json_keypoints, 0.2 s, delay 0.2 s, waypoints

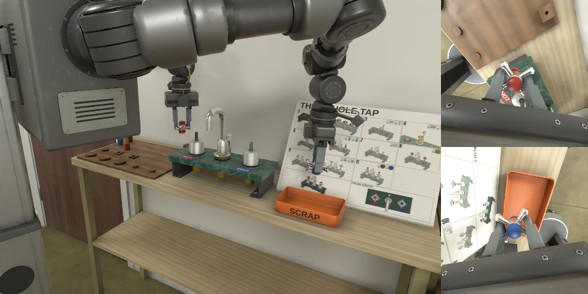R 578 -310 121, 0 0 -100, -75 -66 0, 33. L 460 168 152, 0 0 -100, 92 -39 0, 33. Base. Camera -148 -742 434, 62 72 -31, 76 -65 1
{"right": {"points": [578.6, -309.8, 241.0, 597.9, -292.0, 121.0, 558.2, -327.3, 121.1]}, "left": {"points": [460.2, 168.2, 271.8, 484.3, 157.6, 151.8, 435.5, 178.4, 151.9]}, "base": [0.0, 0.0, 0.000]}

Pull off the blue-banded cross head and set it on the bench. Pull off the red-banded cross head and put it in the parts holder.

{"right": {"points": [601.1, -421.5, 198.7, 620.9, -411.1, 78.7, 582.4, -432.7, 78.6]}, "left": {"points": [455.5, 233.7, 211.0, 464.4, 229.4, 91.0, 446.3, 237.9, 91.0]}, "base": [0.4, 0.0, 0.000]}
